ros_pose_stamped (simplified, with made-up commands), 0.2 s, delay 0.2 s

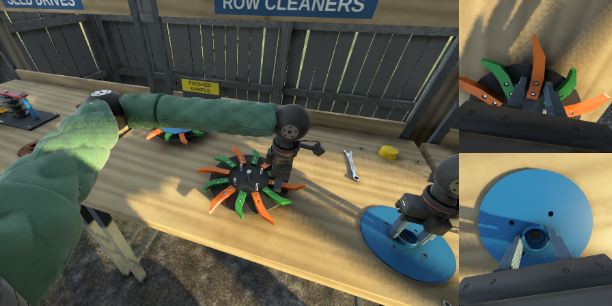R 548 -314 21, -1 0 -100, 0 -100 0, 48. L 598 22 51, 0 0 -100, -100 -1 0, 32. Base. Camera 143 24 515, 74 25 -63, 31 -95 0
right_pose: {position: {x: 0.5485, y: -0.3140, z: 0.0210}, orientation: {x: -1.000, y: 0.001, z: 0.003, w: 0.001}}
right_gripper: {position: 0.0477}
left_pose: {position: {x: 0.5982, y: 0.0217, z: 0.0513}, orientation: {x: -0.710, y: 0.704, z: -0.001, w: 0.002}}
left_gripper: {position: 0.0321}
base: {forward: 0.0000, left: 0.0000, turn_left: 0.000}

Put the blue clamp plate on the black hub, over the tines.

right_pose: {position: {x: 0.5529, y: -0.2733, z: 0.0799}, orientation: {x: -1.000, y: 0.002, z: 0.000, w: 0.001}}
right_gripper: {position: 0.0376}
left_pose: {position: {x: 0.5941, y: 0.0555, z: 0.0930}, orientation: {x: -0.764, y: 0.645, z: 0.001, w: 0.002}}
left_gripper: {position: 0.0342}
base: {forward: 0.0001, left: 0.0001, turn_left: 0.001}
